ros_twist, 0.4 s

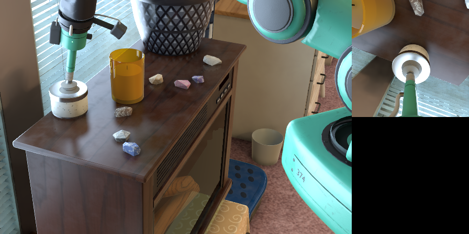R 297 -619 1126, 9 -24 -97, 42 89 -18, 0. Camera 554 420 1691, -39 -77 -51, -90 44 3

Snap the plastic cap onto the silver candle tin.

twist: {linear: {x: -0.001, y: 0.000, z: -0.020}, angular: {x: 0.00, y: 0.00, z: 0.00}}
gripper: {position: 0.000}
